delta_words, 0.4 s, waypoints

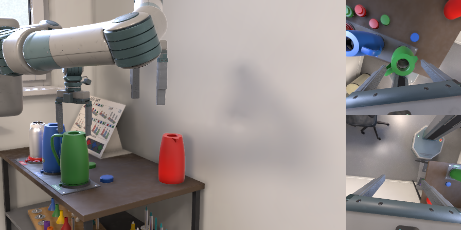R -70 181 1211, 0 100 0, -58 0 82, 128. L -395 394 1677, 0 100 0, 93 0 -38, 124. Base. Camera 626, 0 19 98, 100 -2 0

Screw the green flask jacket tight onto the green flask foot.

R right 0 L right 0 ccw 53 B500500500
